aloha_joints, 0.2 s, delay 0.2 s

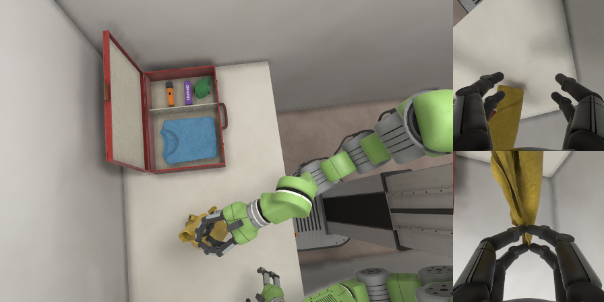R joints -21 8 45 107 134 126 48, 581 -9 514, 81 29 -51, -33 94 3, 0, tips 18 -9 145, 18 4 142, -18 8 144, -18 -7 144. L joints 4 -33 66 88 133 141 5, 444 194 225, 21 -11 -97, 49 87 0, 85, tips 18 52 147, 18 -49 147, -18 -50 147, -18 50 147. Torso joints 833. Base. Camera 515 -77 1257, -2 -19 -98, -99 12 -1
[0.078, -0.575, 1.159, 1.533, 2.319, 2.468, 0.080, 0.67, 0.018, 0.052, 0.147, 0.018, -0.049, 0.147, -0.018, -0.050, 0.147, -0.018, 0.050, 0.147, -0.368, 0.146, 0.791, 1.868, 2.347, 2.202, 0.830, 0.00, 0.018, -0.009, 0.145, 0.018, 0.004, 0.142, -0.018, 0.008, 0.144, -0.018, -0.007, 0.144, 0.833, 0.000, 0.000, 0.000]

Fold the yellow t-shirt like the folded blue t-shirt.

[0.076, -0.568, 1.152, 1.524, 2.316, 2.467, 0.090, 0.70, 0.018, 0.052, 0.147, 0.018, -0.053, 0.146, -0.018, -0.053, 0.147, -0.018, 0.052, 0.146, -0.417, 0.088, 0.762, 1.905, 2.317, 2.179, 0.867, 0.00, 0.019, 0.009, 0.135, 0.018, -0.017, 0.130, -0.018, -0.018, 0.129, -0.018, 0.019, 0.130, 0.833, 0.000, 0.000, 0.000]
